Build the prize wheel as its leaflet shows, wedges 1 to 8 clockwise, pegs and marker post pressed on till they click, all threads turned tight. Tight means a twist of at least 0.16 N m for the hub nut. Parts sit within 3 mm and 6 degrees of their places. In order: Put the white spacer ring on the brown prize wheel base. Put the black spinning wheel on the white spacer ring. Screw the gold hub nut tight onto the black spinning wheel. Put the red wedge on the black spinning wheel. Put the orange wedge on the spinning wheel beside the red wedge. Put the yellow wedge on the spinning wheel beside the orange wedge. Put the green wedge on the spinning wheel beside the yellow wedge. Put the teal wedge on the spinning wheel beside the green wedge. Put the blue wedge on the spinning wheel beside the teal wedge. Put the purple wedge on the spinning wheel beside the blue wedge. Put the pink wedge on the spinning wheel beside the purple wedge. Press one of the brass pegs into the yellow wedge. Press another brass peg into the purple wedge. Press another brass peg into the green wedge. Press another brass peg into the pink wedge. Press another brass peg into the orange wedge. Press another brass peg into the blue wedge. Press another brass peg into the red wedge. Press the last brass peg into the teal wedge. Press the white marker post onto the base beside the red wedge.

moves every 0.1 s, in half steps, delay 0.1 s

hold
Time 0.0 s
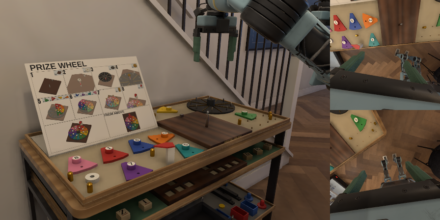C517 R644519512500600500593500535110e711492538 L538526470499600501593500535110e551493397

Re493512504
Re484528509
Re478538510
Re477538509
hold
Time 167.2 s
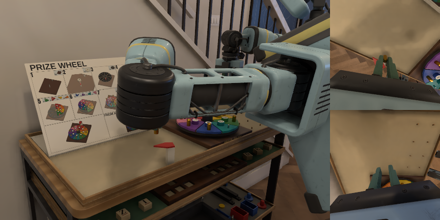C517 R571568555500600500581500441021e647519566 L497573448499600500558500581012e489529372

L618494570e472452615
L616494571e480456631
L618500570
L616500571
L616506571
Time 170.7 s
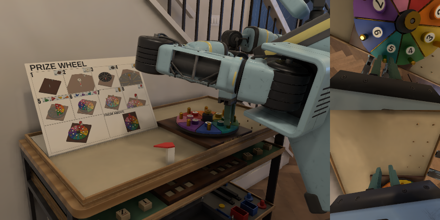C517 R571568555499600500581501441021e647520567 L557583484500600500558500581022e492520445

L500484500
Re501500502 L496464497500504500509e500472491
L482442483502524499500
L464430467501546497510
L447446452501566497500
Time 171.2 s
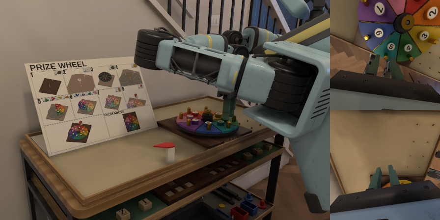C517 R571568555499600500581501441021e647520567 L556575483501600501564499577030e491516442

L437468443503580496509e464526399
L434486440503586496500e467550397
L434494440503586496500e478542392
L437500443504584498500
L438506445504580498500
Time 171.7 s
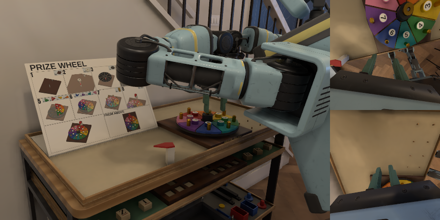C517 R571568555499600500581501441021e647520567 L539567468505600502599495515046e482522414

L442508447505578497500
L442512447505576497500
L442514447506576499500
L443516449506576499500
L444518451506574499500
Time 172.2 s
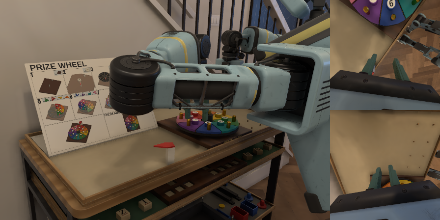C517 R571568555499600500581501441021e647520567 L523569453509600503583494445046e484529384

L444520451508572498500
L447524453508568498500
L455524459506560499500
L469520471504544500500
L483516486503524501500
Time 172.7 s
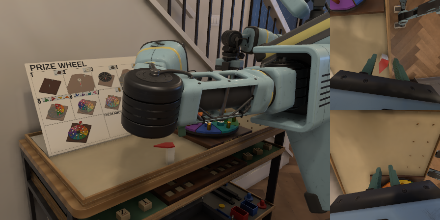C517 R571568555499600500581501441021e647520567 L508575440512599503533499406046e493530363

L493510495
hold
hold
hold
hold
L502526499500502500500
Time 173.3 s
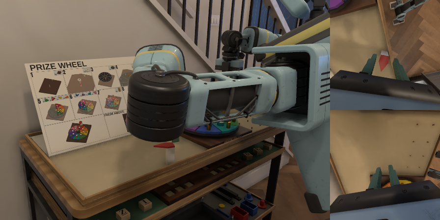C517 R571568555499600500581501441021e647520566 L506577438512599503523500403046e495530360

L502554499
L500558500
L500546500
L500528500
L500514500
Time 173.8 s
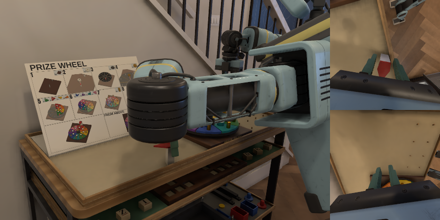C517 R571568555499600500581501441021e647520566 L506589438512599502522500403046e495532360

hold
hold
L500500500500500500471
hold
hold
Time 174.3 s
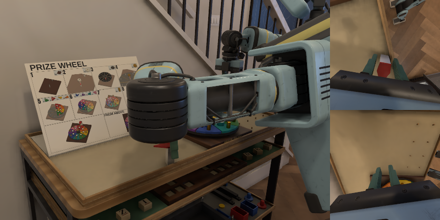C517 R571568555499600500581501441021e647520567 L506590438512599502522500403037e495532360

hold
hold
hold
L501482502
L500462509501494502500
L505448538501476502500
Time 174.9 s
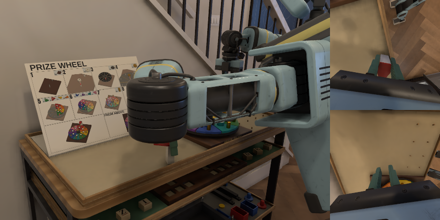C517 R571568555499600500581500441021e647520567 L506588438512599503523500403029e495532360

L510442572501454502500
L512446598499438503500e449500603
L514454613501430502500e452492621
L515462619504426503500
L517468620505422502500
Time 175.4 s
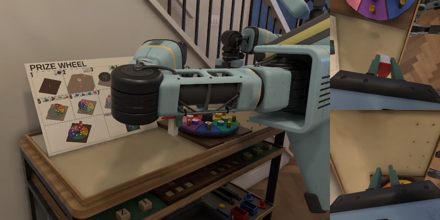C517 R571568555500600500581500441021e647520567 L509574462507599508567501426029e485531381

L516472621506422499500
L516476621506422499500
L516482621508422498500
L516486621510422497500e514486613
L517492623511420494500e520484605
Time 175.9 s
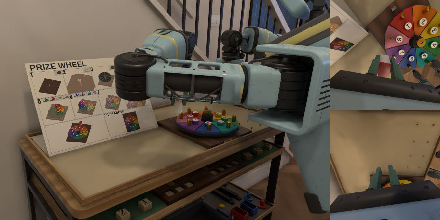C517 R571568555500600500581500441021e647520567 L513567495499599516600502491029e482529415

L516500621512422493500
L514516622514424492500
L514534613514428492500
L509550579511448494500
L503560544507472496500
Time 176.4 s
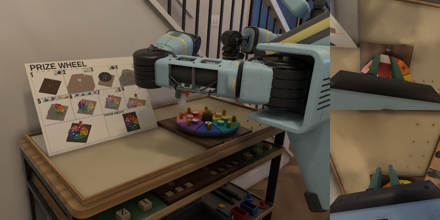C517 R571568555499600500581500441021e647519566 L518571527493597523582493556029e490529443

L498550517504488498500e503520505
L497530504
hold
hold
L500502500
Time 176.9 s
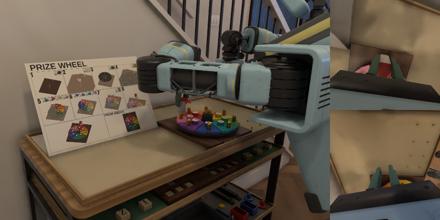C517 R571568555499600500581501441021e647520566 L517580530492597524577491563029e492534447

hold
hold
hold
L502504499
L502510499
L500512500
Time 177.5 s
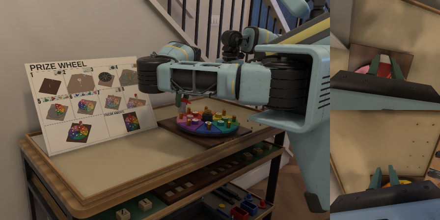C517 R571568555499600500581501441021e647520566 L518581530492597524577491563029e492534447

L498510501
L498506501
hold
L500504504
L502504508
L501504511
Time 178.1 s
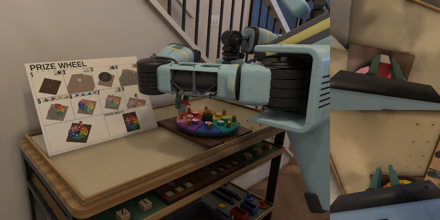C517 R571568555499600500581501441021e647520566 L518582531492597524577491563029e492535448

L501504511
L500502509497500499500
L502498508493500499500
L501500506490500499500
L501500506487500498500
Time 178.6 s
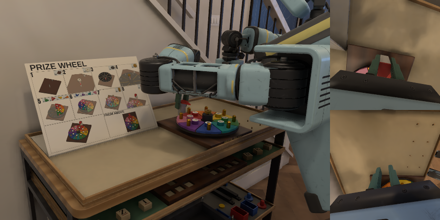C517 R571568555499600500581501441021e647520566 L517583532492598520577494563029e494535451

L502502504487500498500
L501504502492500498500
L502508499
L501510497
L501506497498500501500
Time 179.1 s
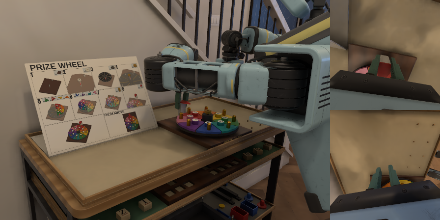C517 R571568555499600500581501441021e647520566 L518584533493599511577498564029e497535455

hold
hold
hold
L500508500
L500518500
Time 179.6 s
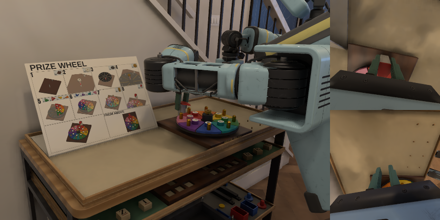C517 R571568555499600500581501441021e647520566 L518585533493599510577499564029e497535455

L498526501
L498538501
L498540501
L498538501
L498526501
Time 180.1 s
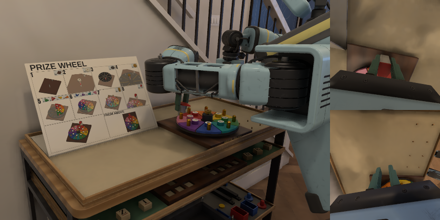C517 R571568555499600500581501442021e647520566 L518586533493599511577499564029e497536455

L498514501
L500506500
L500500500
L500498500
hold
hold
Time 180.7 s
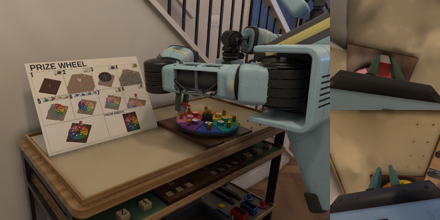C517 R571568555499600500581500441021e647520567 L518586533493599511577499564029e497536455

L500498500500500500508
L500500500500500500512
hold
L500498500
L500484500e500484504
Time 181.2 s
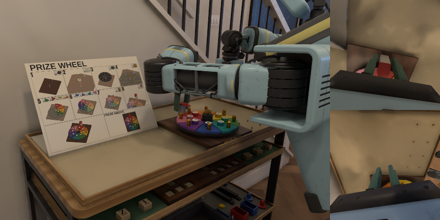C517 R571568555499600500581501441021e647520566 L518586533493599511577499564041e497536455

L499462498e498474501
L492430489499500498500e494464494
L481408474e488454482
L459420440496500497500e470462448
L436442412494500497500e457474421
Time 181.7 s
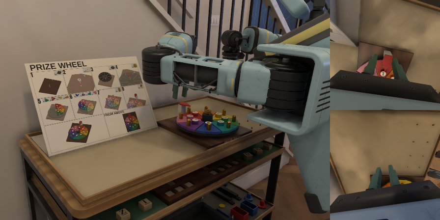C517 R571568555499600500581501441021e647520567 L515569528494599510577498563041e495528452

L425468395493500495500
L422486390493500495500
L422502390493500495500
L424508393493500495500
L436516407493500495500e484510411
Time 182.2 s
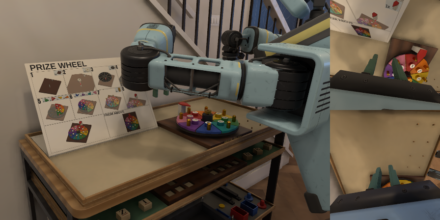C517 R571568555499600500581501441021e647520567 L494564499498600505577499563041e484526427

L452520428494500497500e492504434
L470518457
L485514481497500499500
L494508494
hold
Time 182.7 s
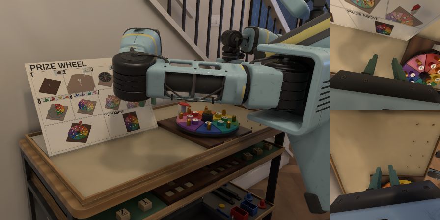C517 R571568555499600500581501441021e647520567 L485568486500600501577499563041e481528411

hold
hold
hold
hold
hold
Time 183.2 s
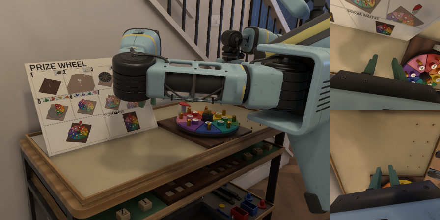C517 R571568555499600500581501441021e647520567 L485568486500600501577499563041e481528410

hold
hold
hold
hold
hold
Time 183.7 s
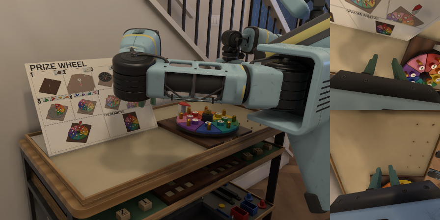C517 R571568555499600500581501441021e647520567 L485568486500600501577499563041e481528410

done
